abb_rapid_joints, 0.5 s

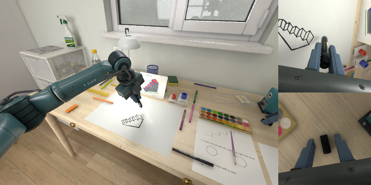R joints 46 65 -27 54 -98 84 -58, 499 -592 25, 32 21 -92, 58 -82 1, 40. L joints 77 19 -67 86 -112 86 107, 553 10 106, 28 -26 -92, 65 -66 38, 15. Torso joints 246. Base. Camera 118 0 441, 82 0 -57, 0 -100 0
T_ROB_R: MoveAbsJ [46.3,65.2,-26.8,54.3,-98.1,84.4,-57.5], vmax, fine, tool0;
T_ROB_R: g_MoveTo 40.0;
T_ROB_L: MoveAbsJ [77.4,18.5,-67.1,85.7,-111.5,86.2,106.6], vmax, fine, tool0;
T_ROB_L: g_MoveTo 15.3;
Set_torso [246.0];
Set_base [0.0,0.0,0.0];

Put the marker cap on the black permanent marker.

T_ROB_R: MoveAbsJ [45.1,64.5,-27.0,53.3,-97.9,82.9,-58.4], vmax, fine, tool0;
T_ROB_L: MoveAbsJ [77.4,18.5,-67.1,85.5,-111.5,86.2,106.5], vmax, fine, tool0;
T_ROB_L: g_MoveTo 0.3;
Set_base [-0.1,-0.1,0.0];
